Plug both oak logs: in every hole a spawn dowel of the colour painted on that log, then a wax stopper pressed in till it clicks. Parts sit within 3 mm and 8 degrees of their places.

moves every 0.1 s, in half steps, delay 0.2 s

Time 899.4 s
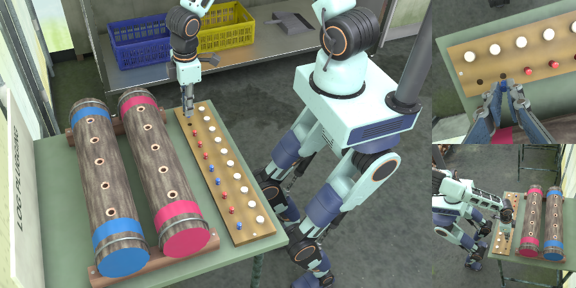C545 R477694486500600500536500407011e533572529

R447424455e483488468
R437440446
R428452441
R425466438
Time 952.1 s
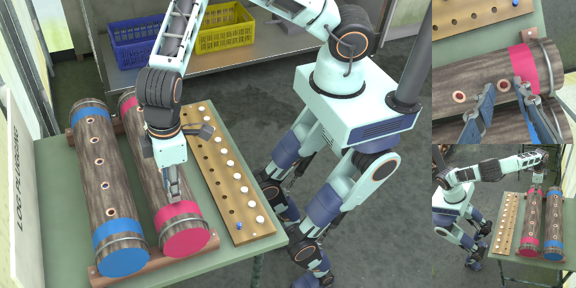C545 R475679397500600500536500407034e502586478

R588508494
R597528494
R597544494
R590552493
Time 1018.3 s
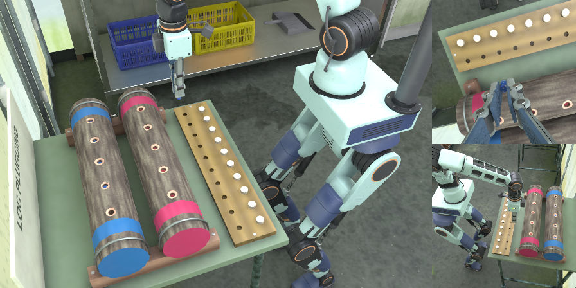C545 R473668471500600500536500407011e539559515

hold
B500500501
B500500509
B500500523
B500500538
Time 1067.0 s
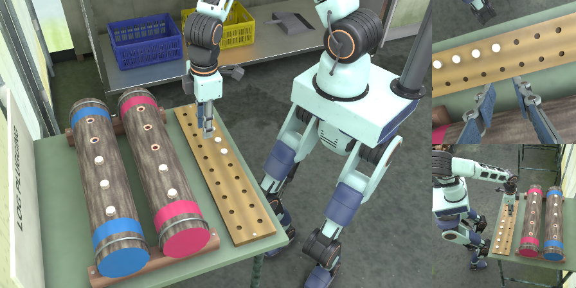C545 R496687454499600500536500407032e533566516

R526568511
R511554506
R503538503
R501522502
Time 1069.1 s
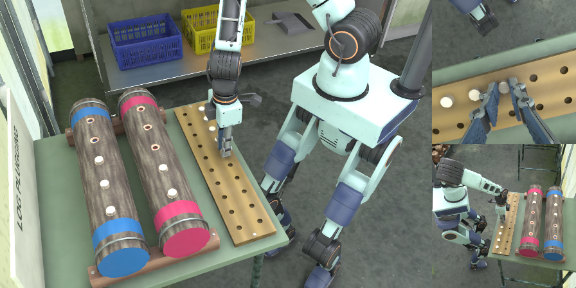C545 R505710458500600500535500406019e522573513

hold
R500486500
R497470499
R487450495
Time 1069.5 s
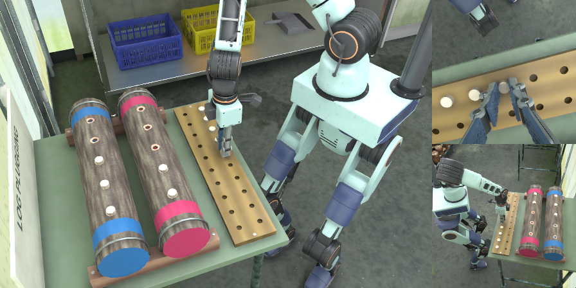C545 R505710458500600500535500407018e523572513

R472432485
R455424475
R441424466
R429432460
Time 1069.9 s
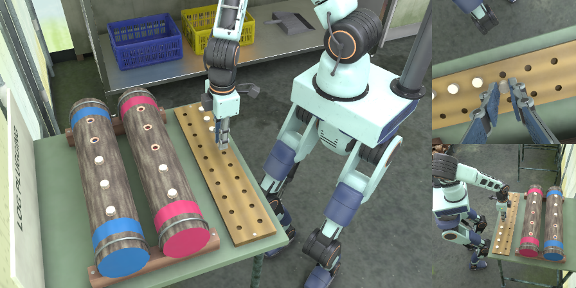C545 R500697456500600500535500406018e529568514

R424438458
R419444456
R414450455
R414458453
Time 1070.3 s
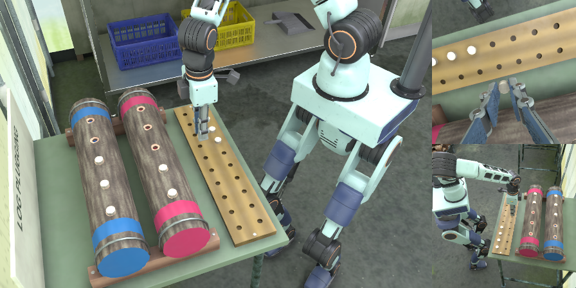C545 R485683447501600500536500407018e525569511

R419468456
R427484461
R442504470
R467516483
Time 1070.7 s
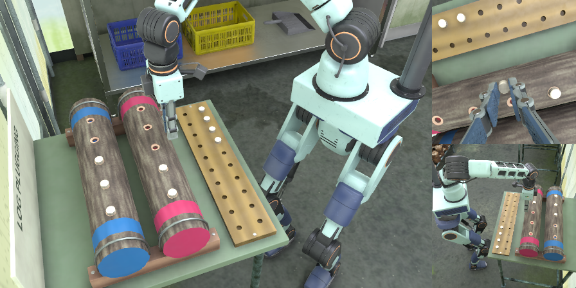C545 R467674437501600500536500407018e515576502

R488520492
R497512499
hold
hold
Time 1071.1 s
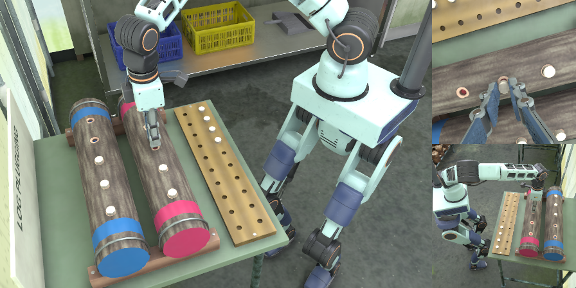C545 R461677434500600500536500407018e512579500

hold
R500506500
R500510500
R500514500
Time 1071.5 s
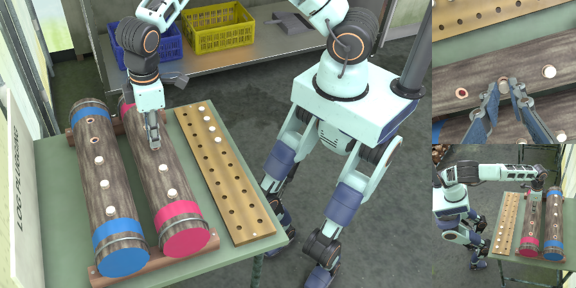C545 R460678434500600500536500407018e511579500

R500516500
R500520500
R500522500
R500528500
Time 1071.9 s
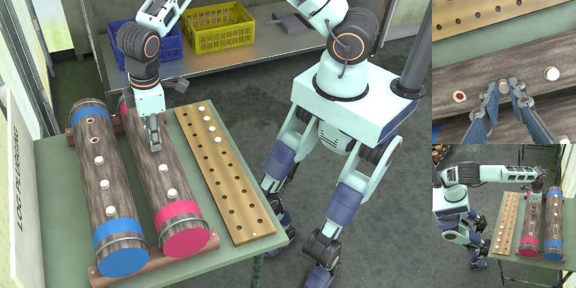C545 R461681434500600500536500407018e511580500

R497534499
R497536499
hold
R497524499
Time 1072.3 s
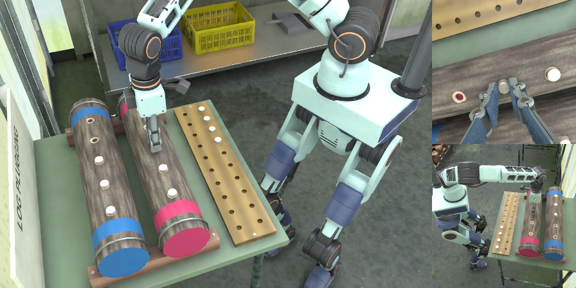C545 R461681434499600500536501407018e510581499

R499512498
R499504498
R499498498
R499496498
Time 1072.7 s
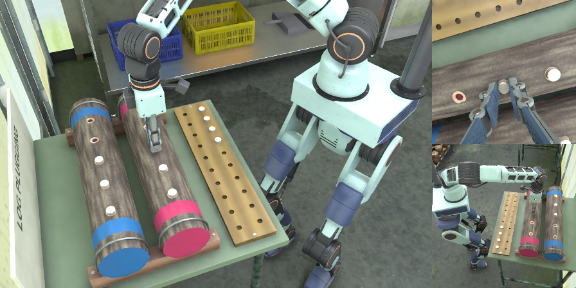C545 R461681434500600500535500407018e511580500

hold
hold
R499496498498500501511
hold
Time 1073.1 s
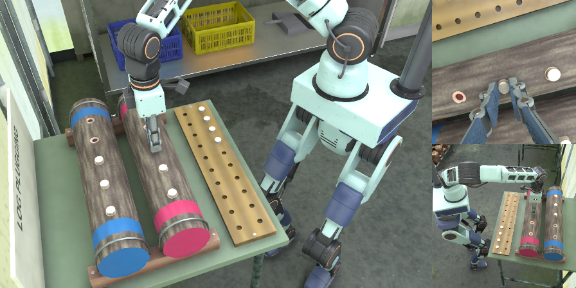C545 R461681434500600501535501406018e511580500

hold
hold
R501494502500500500503
R502482504
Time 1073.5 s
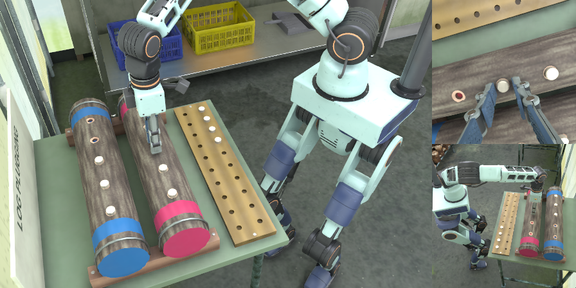C545 R460681434500600500535500406029e511580500

R514478514
R537484532
R555498549
R566522559
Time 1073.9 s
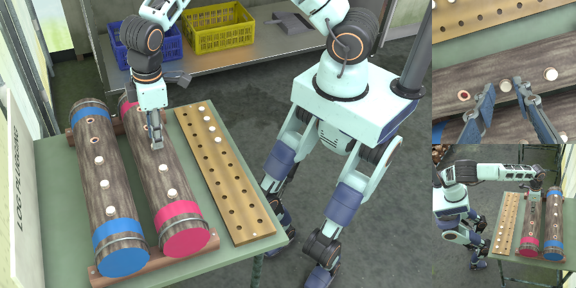C545 R464677437499600500535500406032e515576503

R569540562501500497500
R570548564
R568552560
R568556560
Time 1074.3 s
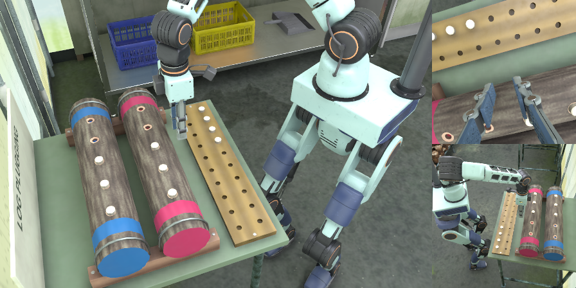C545 R479684450500600500535500406032e525571513

R565556558
R562558555
R552556548
R541550537
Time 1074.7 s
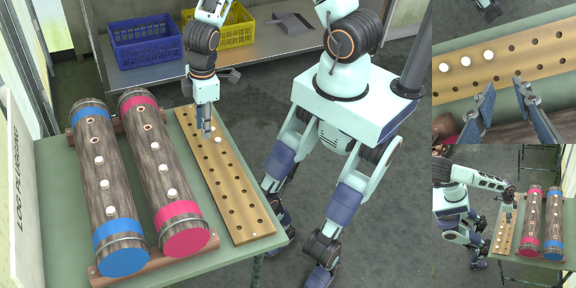C545 R493696463500600500535500406032e531569519

R528540525
R514530514
R506518504
hold
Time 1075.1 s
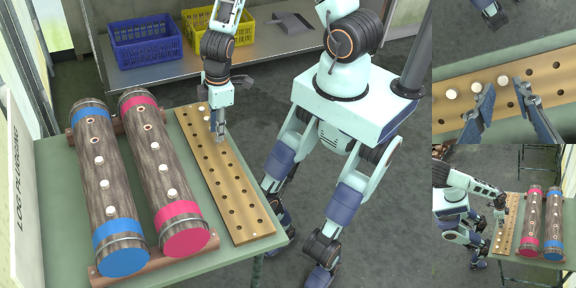C545 R500705469500600500535500406032e531571521

hold
hold
hold
R498510501
R498518501
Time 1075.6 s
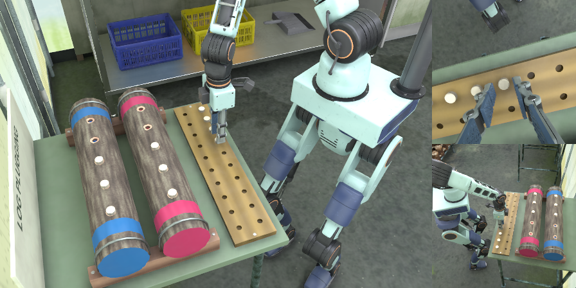C545 R500706469500600500535500406032e530571521

R500518500
R500512500
R500508500
hold
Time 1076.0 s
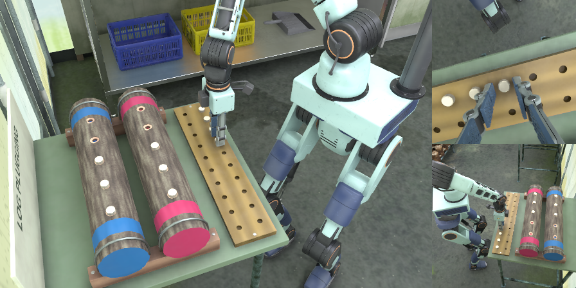C545 R500710469500600500535500406032e528574521

hold
R500498500500500500468
hold
hold
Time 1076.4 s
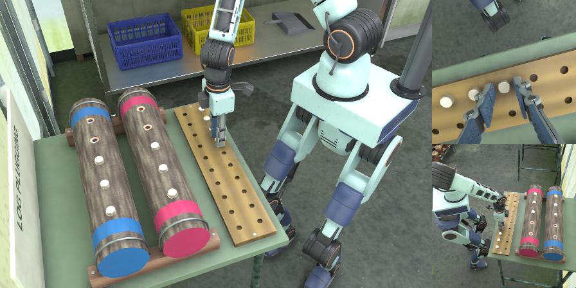C545 R500710469500600500535500406030e527574521

hold
hold
hold
hold
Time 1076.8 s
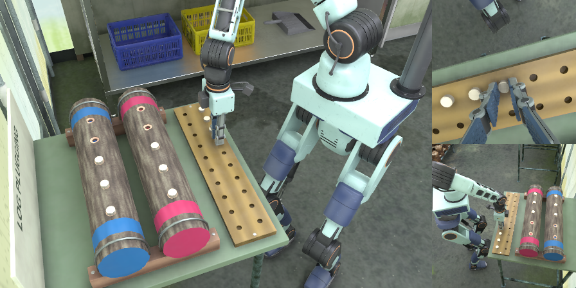C545 R500710469500600500535500406018e527574521

hold
R500488500
R500470500
R495444498
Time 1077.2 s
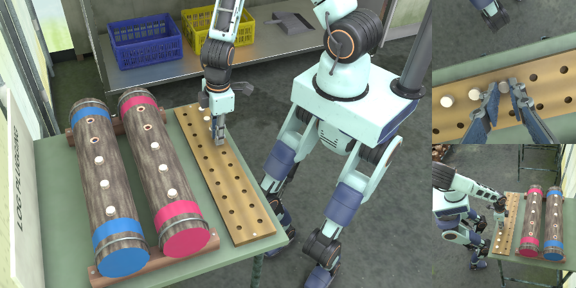C545 R500709469500600500535500406018e528573521

R487424495
R469414489
R449416482
R428426473
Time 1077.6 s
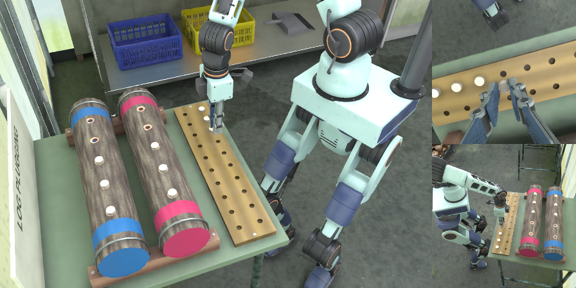C545 R497694468500600500535500406018e537566521

R417438467
R409450464
R403460464
R400468463
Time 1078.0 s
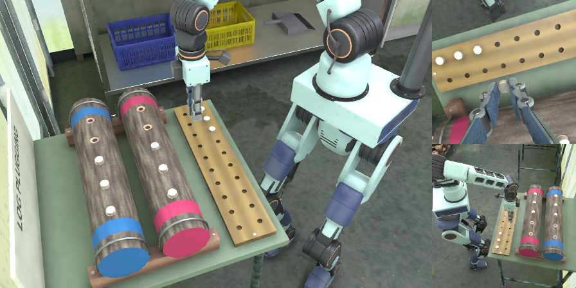C545 R480680462501600500535500406018e532568519

R400476463
R400482463
R399486464
R396490463
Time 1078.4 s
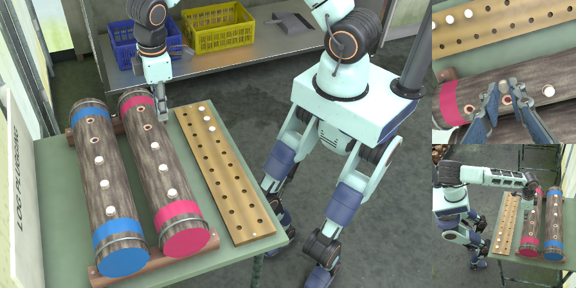C545 R458674454501600500535499407018e518576511

R398494462
R400500463
R403506464
R416514470
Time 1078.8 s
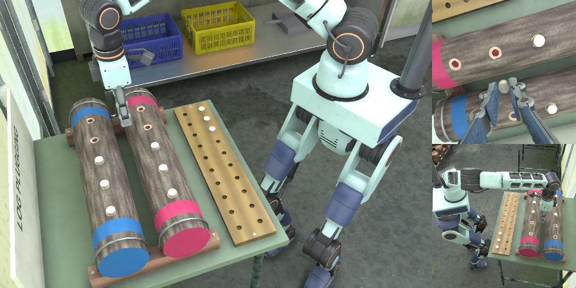C545 R436672445502600500535499406018e505589497

R436520477
R460522486
R479522496
R493512499
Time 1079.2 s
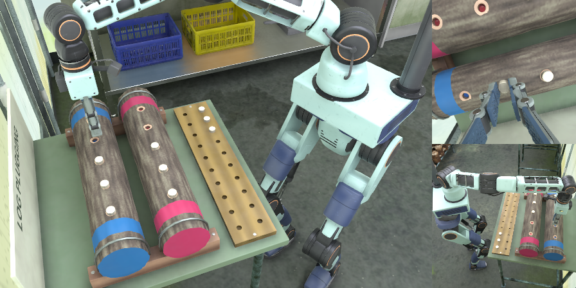C545 R421676440501600500536500407018e497600484

hold
R500500500
hold
hold
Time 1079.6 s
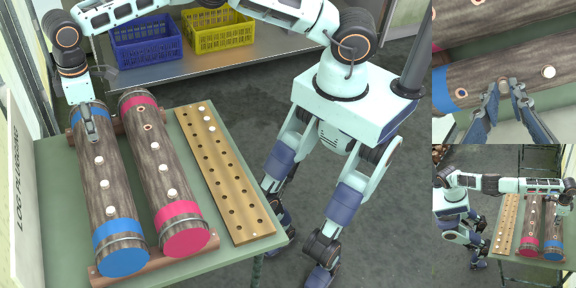C545 R421678440500600500536500407018e497601484

hold
R500504500
R500510500
R500514500
R500516500
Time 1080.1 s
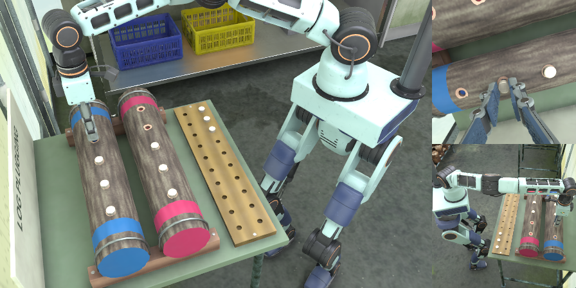C545 R421679440500600500536500407018e496602484

R500520500
R500524500
R500526500
R500532500
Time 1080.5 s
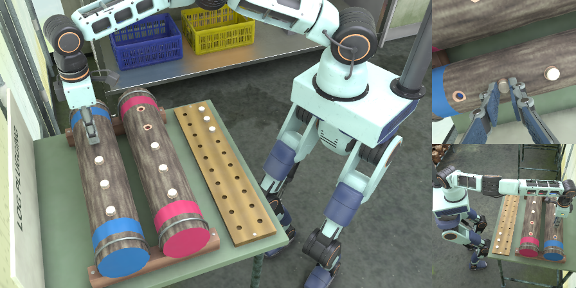C545 R421681440500600500535500406018e496603484

R500536500
hold
R500524500
R500514500
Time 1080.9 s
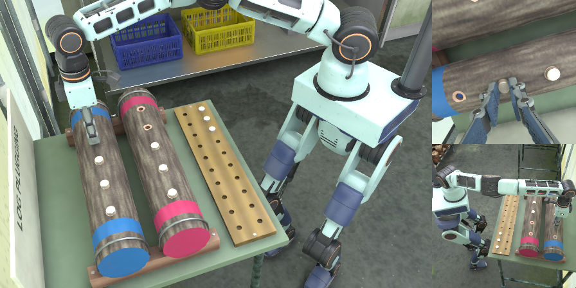C545 R421681440499600500535500406018e496603484

R500504500
R500498500
hold
hold
